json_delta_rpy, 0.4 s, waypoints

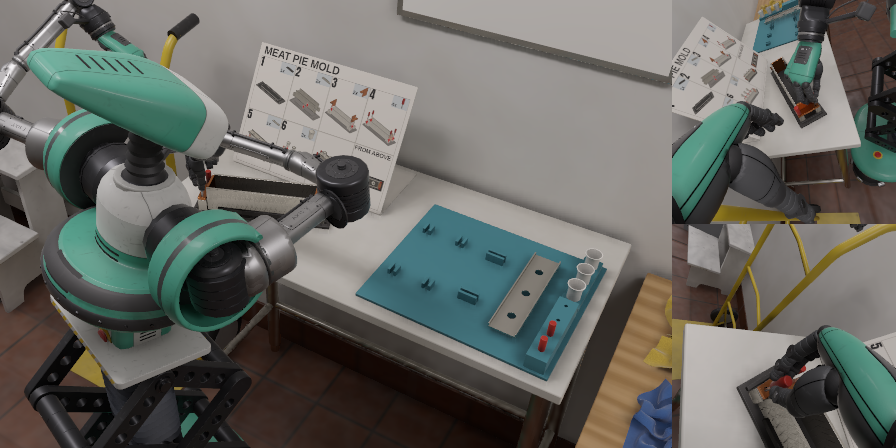R 293 253 81, 4 4 -100, 26 96 5, 5, tips 15 35 125, 24 53 125, 7 58 126, -10 42 60, -22 40 54. L 245 461 229, -19 -15 -97, -62 78 0, 96, tips 15 12 123, 21 -106 124, 4 -106 125, -13 -107 122, -28 -104 102. Base. Camera -377 -1020 1105, 50 59 -63, 77 -63 2

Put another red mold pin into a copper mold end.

{"right": {"position": {"x": -0.1, "y": -0.6, "z": -7.8}, "grip": 0.00, "thumb": {"thumb_x": 0.2, "thumb_y": 5.6, "thumb_z": -1.8}, "index": {"index_x": -0.6, "index_y": -1.2, "index_z": 0.3}, "middle": {"middle_x": -0.2, "middle_y": -4.2, "middle_z": -1.6}, "ring": {"ring_x": 0.0, "ring_y": 0.0, "ring_z": 0.1}, "little": {"little_x": 0.6, "little_y": 0.0, "little_z": 0.9}}, "left": {"position": {"x": 0.2, "y": -0.4, "z": -0.1}}, "base": {"forward": 0.3, "left": 0.3, "turn_left": 0.0}}
